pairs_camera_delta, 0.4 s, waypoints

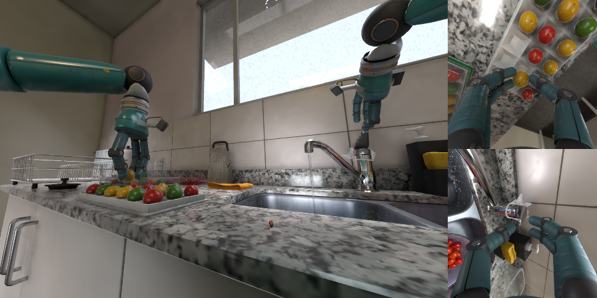R 401 -79 426, 40 67 62, 28 -74 61, 21, tips 0 -20 145, 12 19 147, -12 19 147. L -224 55 352, 0 99 -15, 0 -15 -99, 20, tips 0 19 145, 12 -18 146, -12 -20 146. Base. Head 29 -9. Camera 228, 0 -99 15

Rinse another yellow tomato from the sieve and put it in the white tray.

R: position x=+0 y=+0 z=+0 grip=+1 thumb thumb_x=+0 thumb_y=+0 thumb_z=+0 index index_x=+0 index_y=+0 index_z=+0 middle middle_x=+0 middle_y=+0 middle_z=+0 | L: position x=+2 y=+21 z=-3 grip=-15 thumb thumb_x=+0 thumb_y=-3 thumb_z=+0 index index_x=+0 index_y=+2 index_z=+0 middle middle_x=+0 middle_y=+2 middle_z=+0
